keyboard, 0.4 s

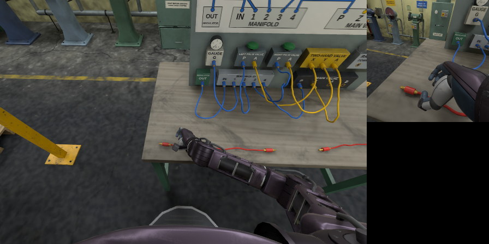R -34 601 309, -57 82 10, 14 -2 99, 18, tips 14 18 91, 14 61 91, 6 37 63, -8 34 56, -18 33 50. Base. Head 2 56. Camera 1445, 0 83 56, 100 0 0

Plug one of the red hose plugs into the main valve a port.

> a1 f1
